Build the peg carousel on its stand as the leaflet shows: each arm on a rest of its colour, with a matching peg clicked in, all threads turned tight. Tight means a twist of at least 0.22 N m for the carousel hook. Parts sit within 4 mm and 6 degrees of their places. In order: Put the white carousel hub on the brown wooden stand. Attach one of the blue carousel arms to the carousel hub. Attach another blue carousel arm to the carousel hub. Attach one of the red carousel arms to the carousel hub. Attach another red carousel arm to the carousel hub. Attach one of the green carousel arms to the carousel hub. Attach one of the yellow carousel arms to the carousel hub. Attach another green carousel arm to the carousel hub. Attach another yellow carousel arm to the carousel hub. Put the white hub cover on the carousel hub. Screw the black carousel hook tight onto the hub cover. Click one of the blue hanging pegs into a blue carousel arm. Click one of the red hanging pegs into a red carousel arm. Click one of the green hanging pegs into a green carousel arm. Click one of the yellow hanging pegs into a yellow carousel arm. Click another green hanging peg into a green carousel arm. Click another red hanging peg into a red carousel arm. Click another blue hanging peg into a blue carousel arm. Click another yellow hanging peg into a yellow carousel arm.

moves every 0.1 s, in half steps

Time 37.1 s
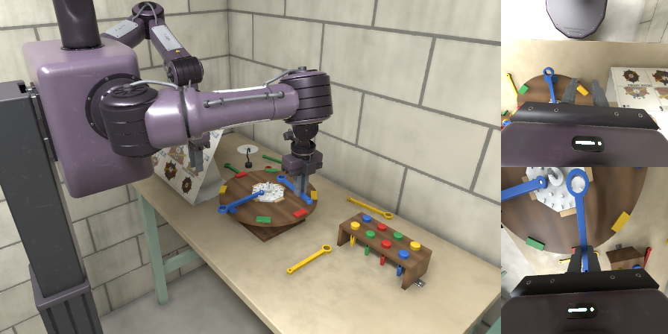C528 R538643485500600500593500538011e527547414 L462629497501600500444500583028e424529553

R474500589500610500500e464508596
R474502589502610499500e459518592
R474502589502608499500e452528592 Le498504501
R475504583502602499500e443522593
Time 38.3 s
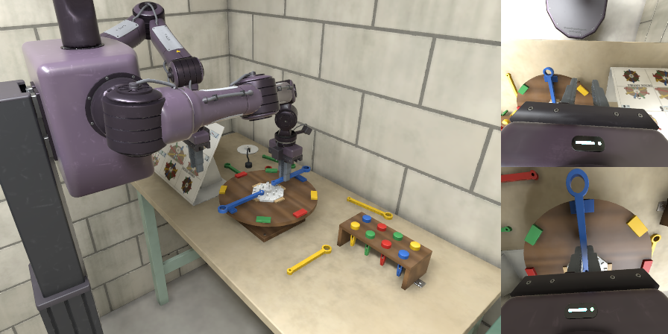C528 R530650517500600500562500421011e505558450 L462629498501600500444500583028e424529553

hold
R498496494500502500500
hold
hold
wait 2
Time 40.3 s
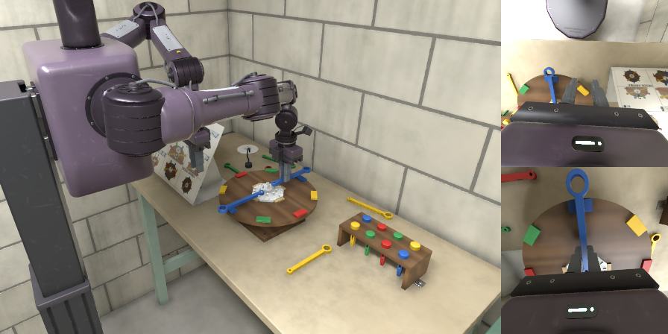C528 R531650516500600500561500421011e506558449 L462629497501600500444500583028e425529553

R499502496
R501504494
R499506496
R497506495
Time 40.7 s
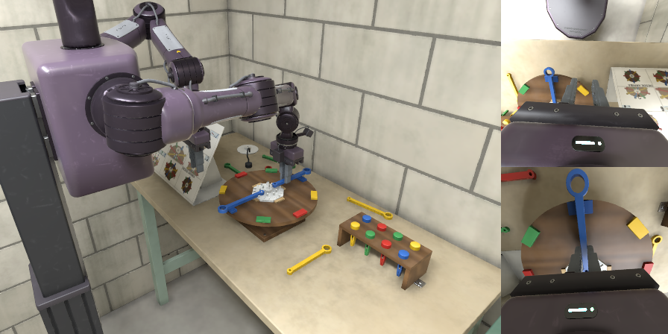C528 R531652516499600500562501421011e505559450 L462629497501600500444500583028e425529553

R498508494
R498510494
hold
hold
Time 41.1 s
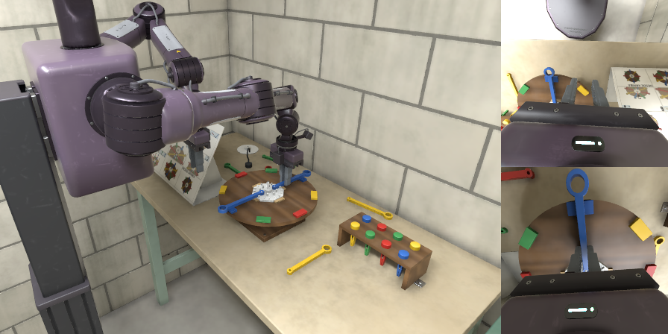C528 R531654516500600500562500421011e504561451 L462629497501600500444500583028e425529553

hold
R497500492500500500517
hold
hold
hold
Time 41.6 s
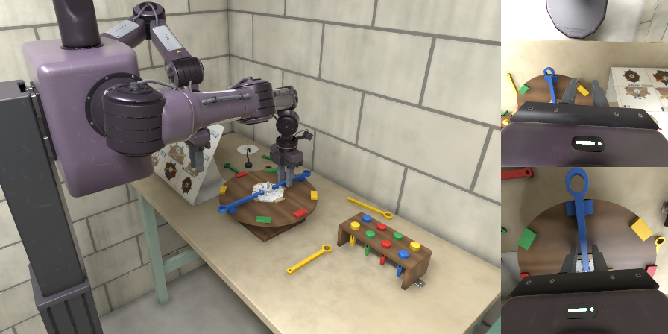C528 R531654516500600500562500421028e504561451 L462629497501600500444500583028e425529553

hold
hold
R498482494
R498458494502498499500
R507438475502478499500
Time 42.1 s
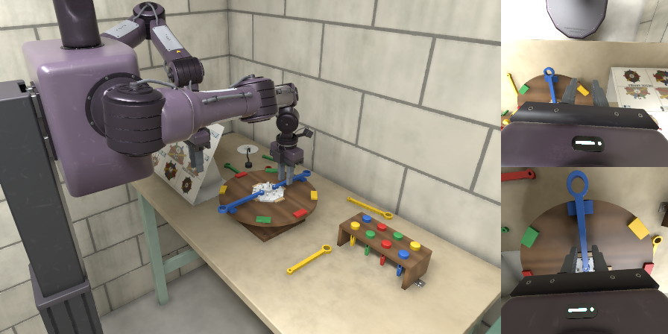C528 R531650516500600500562500422028e506558449 L462629497501600500444501583028e425529553

R527426447500448500500e557434448
R542434420500420500500e554422431
R551458401500400500500e549434424
R554480396500392500500e543458421
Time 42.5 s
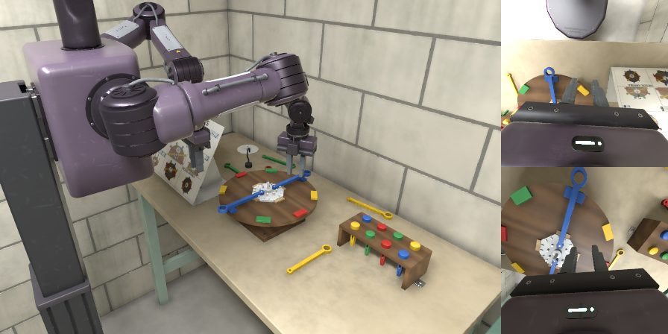C528 R539638501500600501594500467028e519543433 L462629497501600500444501583028e425529553

R556494395500388500500
R557500397500384500500
R557504397499384498500
R557504397499384498500e510468444
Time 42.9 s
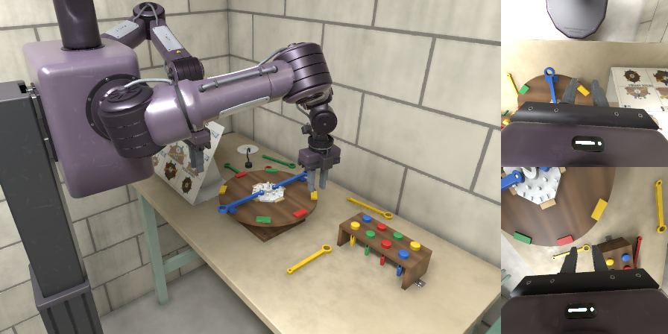C528 R552638479500600501586499550028e526536415 L462629497500600500444500583028e425529553

R556502395500384500500e504466451
R555502398500388500500e502472457
R553504405499394498500e500482466
R551506408499398498500e502494464
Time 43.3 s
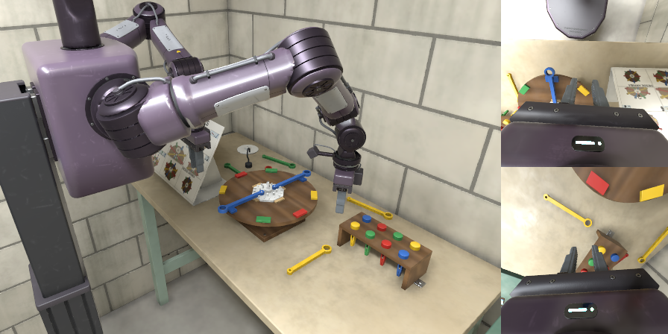C528 R565640456500600500519500598028e526529404 L462629497500600500444500583028e425529553

R549508410500398500500e507514458
R548512415500404500500e509526457
R535516434500426500500e508526473
R522516458500452500500e505522487
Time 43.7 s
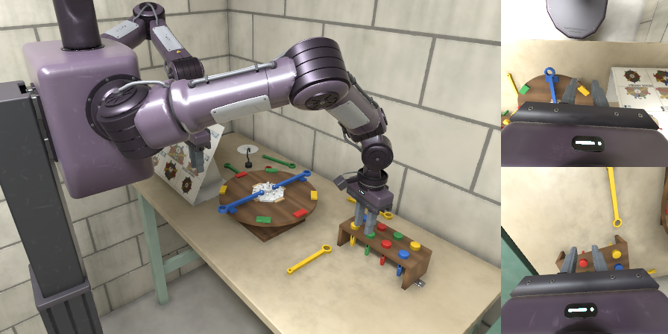C528 R575643439499600500453499588028e527532394 L462629497500600500444500583028e425529553

R509508481499476498500
hold
hold
hold
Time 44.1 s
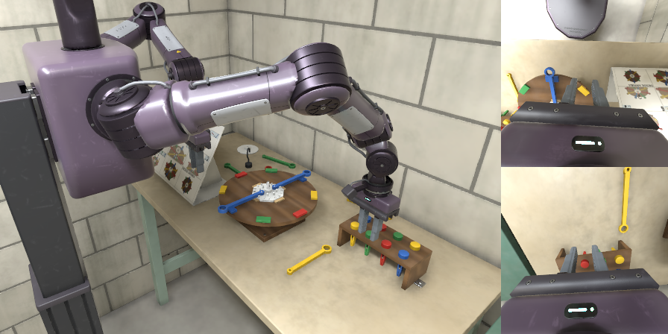C528 R577645436500600500444500583028e528533393 L462629497500600500444500583028e425529553

hold
hold
R496496501
R495496503
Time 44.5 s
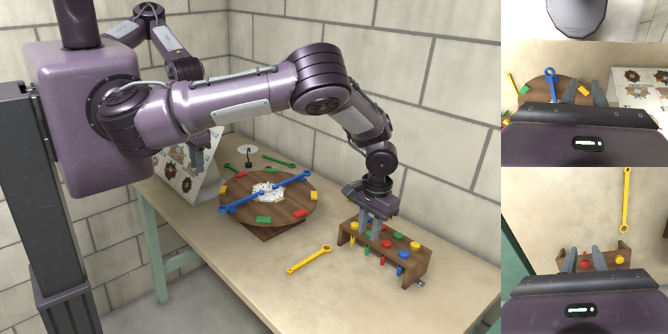C528 R576645436500600500444500583028e528533393 L462629497500600500444500583028e425529553

R496496505
hold
hold
hold
B501501500
